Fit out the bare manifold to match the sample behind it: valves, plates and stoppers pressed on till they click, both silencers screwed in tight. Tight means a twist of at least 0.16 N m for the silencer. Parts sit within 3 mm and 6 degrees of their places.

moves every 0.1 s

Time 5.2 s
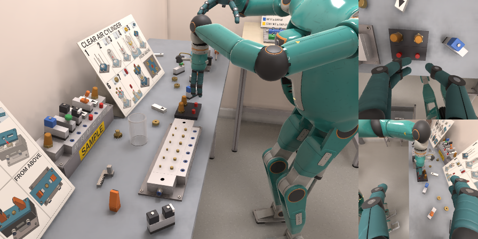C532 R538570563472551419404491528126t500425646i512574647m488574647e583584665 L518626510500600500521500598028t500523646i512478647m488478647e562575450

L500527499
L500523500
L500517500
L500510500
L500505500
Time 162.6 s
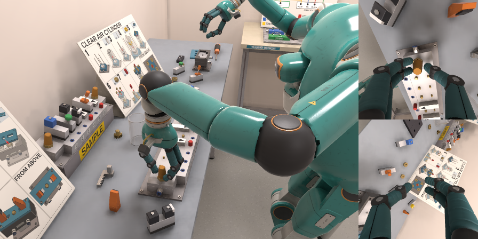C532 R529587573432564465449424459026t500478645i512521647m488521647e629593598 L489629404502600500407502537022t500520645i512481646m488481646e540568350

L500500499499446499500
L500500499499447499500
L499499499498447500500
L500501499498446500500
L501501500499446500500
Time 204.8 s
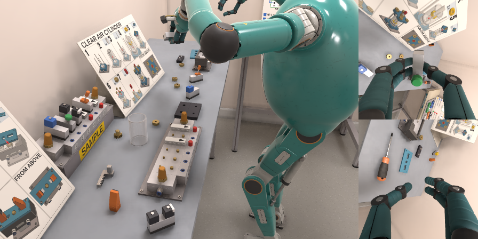C532 R558587668425564483441424473026t500478645i512521647m488521647e661593668 L495585546469569565481428567014t500515645i512484646m488484646e524557436

L500500498 B490520500
B487523500
B485527500
B484530500
B483532500
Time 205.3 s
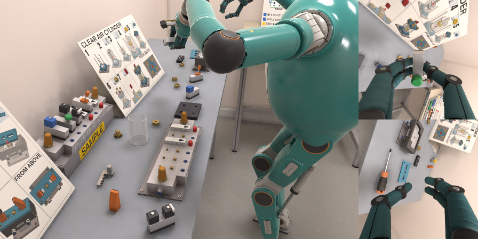C532 R558587652425564483441424473026t500478645i512521647m488521647e662593653 L495585530469569565481428567014t500515645i512484646m488484646e525557421

B482534500
B481536500
B481537500
B480538500
B480538500
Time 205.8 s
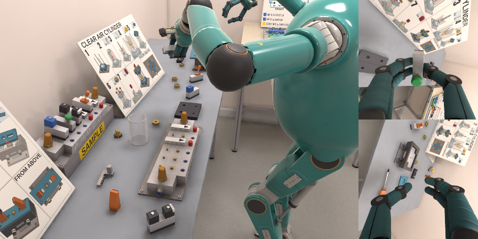C532 R559587629425564483441424473026t500478645i512521647m488521647e662593631 L495585508469569565481428567014t500515645i512484646m488484646e525557399

B481537500
B481536500
B482534500
B483532500
B484530500
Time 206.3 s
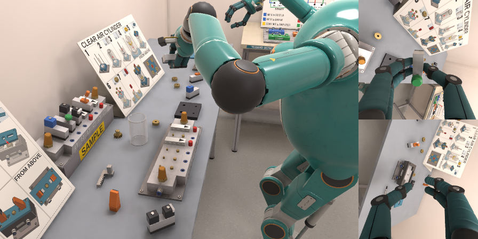C532 R559587608425564483441424473026t500478645i512521647m488521647e663593610 L496585486469569565481428567014t500515645i512484646m488484646e526557377

B486527500
B488523500
B490519500
B492515500
B494511500
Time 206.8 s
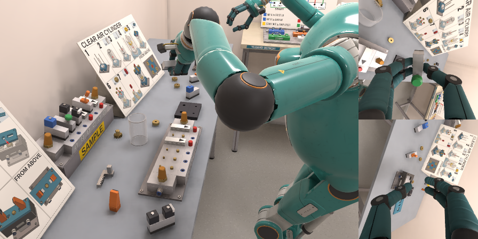C532 R559587596425564483441424473026t500478645i512521647m488521647e663593596 L496585474469569566481428567014t500515645i512484646m488484646e526557364

B497506500
hold
Lt500477489
hold
hold
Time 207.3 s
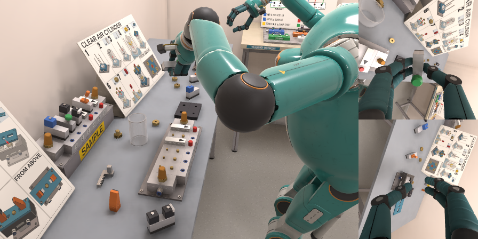C532 R559587595425564483441424473026t500478645i512521647m488521647e663593595 L496585474469569565481428567014t500515645i512484646m488484646e526557362

hold
L500504494497501500500
L499508487493502500500
L498512480489504500500
L498515476487506499500
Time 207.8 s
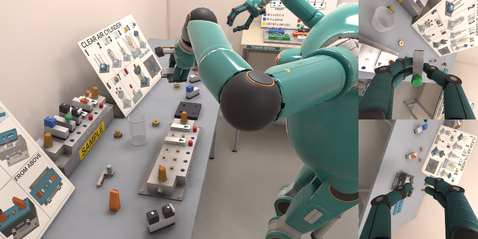C532 R559587595425564483441424473026t500478645i512521647m488521647e663593595 L496589467472576558484437576014t500515645i512484646m488484646e528555360

L498518472485507499500
L498519470483508499500
L498520469483509498500
L497521469483509498500
L497521469483509497500
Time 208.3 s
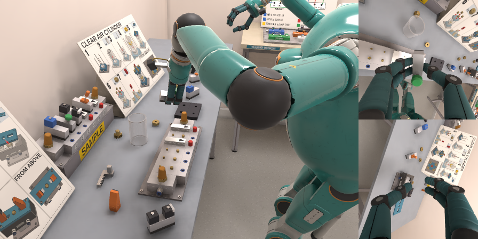C532 R559587595425564483441424473026t500478645i512521647m488521647e663593595 L495600450482591536496463593014t500515645i512484646m488484646e530553358

L497521469483509497500
L497522470484510497500
L497524470484510496500
L498524471485509495500
L498525472485509495500
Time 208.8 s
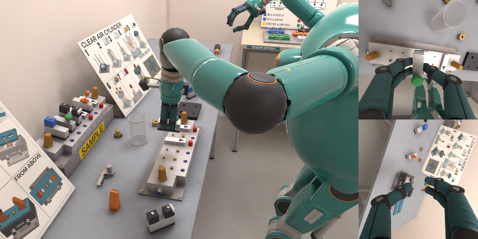C532 R559587595425564483441424473026t500478645i512521647m488521647e663593595 L494613433494599511512490599014t500515645i512484646m488484646e529555359

L498524475487508496500
L498523480490507496500
L499521487493504498500
L499517493496502499500
L499509497
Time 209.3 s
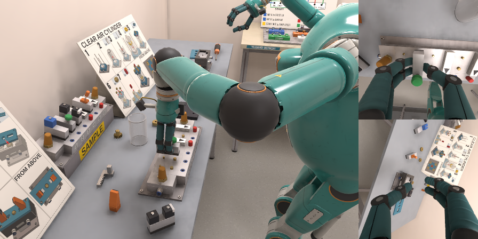C532 R559587595425564483441424473026t500478645i512521647m488521647e663593595 L493624424499600497521503598014t500515645i512484646m488484646e528559360

L500504500
hold
hold
hold
L501503499
L502506499499501500500
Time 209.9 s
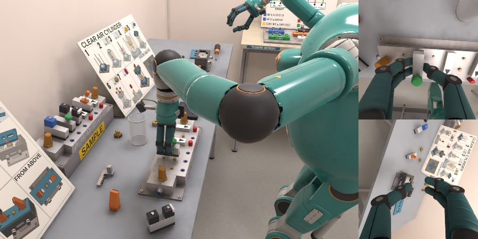C532 R559587595425564483441424473026t500478645i512521647m488521647e663593595 L493625425499600497521503598014t500515645i512484646m488484646e528560360

L502506500
L501504501
hold
hold
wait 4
L500499499500499501500
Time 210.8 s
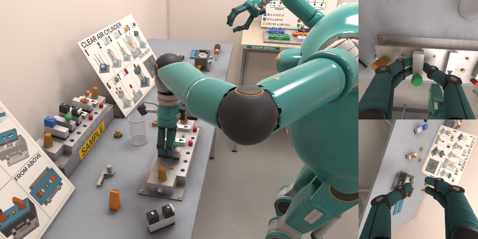C532 R559587595425564483441424473026t500478645i512521647m488521647e663593595 L494627425499600496522504597014t500515645i512484646m488484646e528561360

L500500499
hold
L501502500
L501503500
L501503500
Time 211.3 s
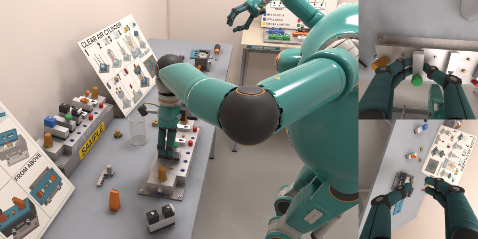C532 R559587595425564483441424473026t500478645i512521647m488521647e663593595 L494628424498600496521504598014t500515645i512484646m488484646e528561360

L501505500
L500507500
L500508500
L500510500
L500511499
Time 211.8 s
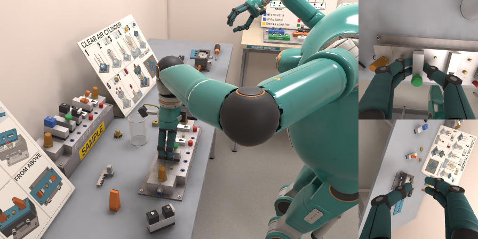C532 R560587595425564483441424473026t500478645i512521647m488521647e663593595 L494629424497600496521504598014t500515645i512484646m488484646e528561360

L500513499
L500514499
L500514499
L500516499
L500517499
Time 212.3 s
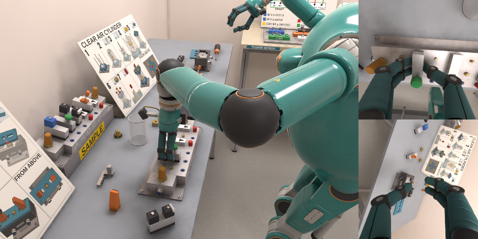C532 R560587595425564483441424473026t500478645i512521647m488521647e663593595 L494631424497600496521504598014t500515644i512484646m488484646e528563360

hold
L501510499
L500508499
L500506499
L501504499
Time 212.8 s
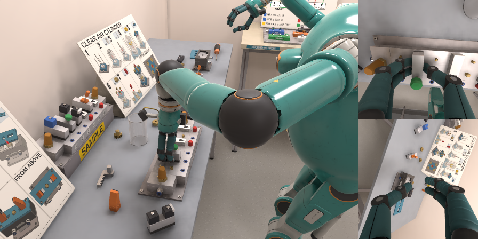C532 R560587595425564483441424473026t500478645i512521647m488521647e663593595 L494631424498600496521504598014t500515644i512484646m488484646e528563360

L501502499
L500500499
L501498499
L501496499
L501495499
Lt500476488
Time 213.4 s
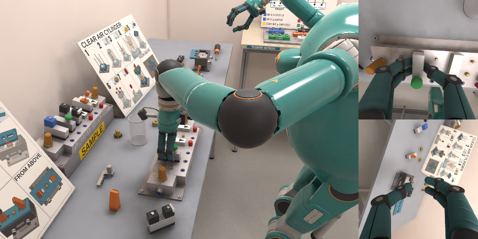C532 R559587595425564483441424473026t500478645i512521647m488521647e663593595 L494631424498600496521504598014t500516645i512484646m488484646e528562360

hold
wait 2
L500498500t500487495i500510497m500510497
L500499500t500500501i500501500m500501500
Lt500502500i500499500m500499500
L500499499t500502499i500498499m500498499
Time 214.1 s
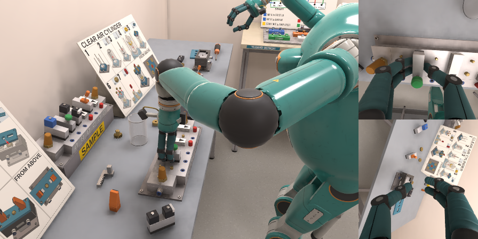C532 R559587595425564483441424473026t500478645i512521647m488521647e663593595 L494631424498600496521504598018t500518646i512483647m488483647e528562360

L500495500t500503499i500496499m500496499
L501490500t500505500i500495500m500494500
L501487500t500505500m500495500
L501488500i500497500
L500490500m500499500
